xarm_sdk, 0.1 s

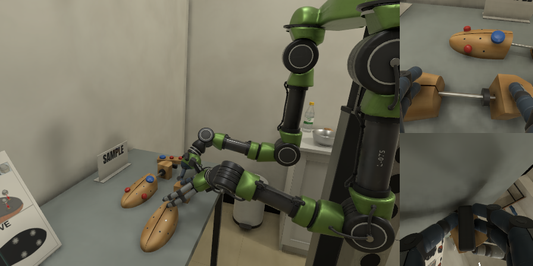R 463 -141 26, 1 84 -54, -89 25 38, 14, tips 0 -16 145, 12 15 146, -12 15 146. L 504 -15 77, 79 -25 -56, -31 -95 -2, 118, tips 0 67 146, 12 -67 147, -12 -69 146. Base. Camera 457 738 543, -3 -95 -32, -100 1 5
right.set_servo_cartesian([462.8, -140.8, 25.5, 145.4, 48.6, -133.2])
right.set_gripper_position(96)
right.move_thumb(0.0, -16.5, 145.3)
right.move_index(11.5, 15.3, 145.7)
right.move_middle(-11.5, 14.6, 145.8)
left.set_servo_cartesian([504.1, -15.3, 77.3, -178.4, -55.6, -19.4])
left.set_gripper_position(796)
left.move_thumb(0.0, 67.3, 145.8)
left.move_index(11.5, -66.6, 146.7)
left.move_middle(-11.5, -69.2, 145.5)
base.move(0.0, 0.0, 0.0)

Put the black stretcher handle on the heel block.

right.set_servo_cartesian([462.8, -139.5, 26.7, 131.0, 42.4, -143.6])
right.set_gripper_position(3)
right.move_thumb(0.0, -1.8, 139.5)
right.move_index(11.5, 2.9, 140.7)
right.move_middle(-11.5, 4.4, 141.9)
left.set_servo_cartesian([503.5, -15.1, 69.4, -177.5, -54.8, -20.2])
left.set_gripper_position(785)
left.move_thumb(0.0, 66.5, 146.0)
left.move_index(11.5, -66.9, 146.8)
left.move_middle(-11.5, -66.3, 146.7)
